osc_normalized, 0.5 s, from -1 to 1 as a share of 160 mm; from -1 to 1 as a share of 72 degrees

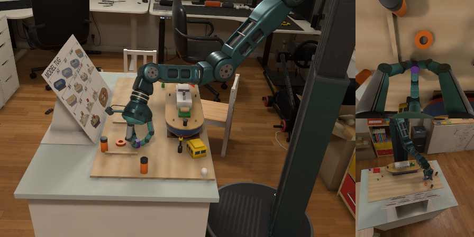R 480 370 32, 0 0 -100, -20 -98 0, 15, tips 0 -15 151, 14 8 151, -14 8 151. Base. Camera 105 1292 716, 21 -84 -51, -96 -28 6

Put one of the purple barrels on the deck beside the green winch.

[-0.005, -0.002, 0.074, 0.000, 0.000, 0.000, 1.00, 0.000, 0.000, 0.000, 0.000, 0.000, 0.000, 0.000, 0.000, 0.000, 0.000, 0.000, 0.000]
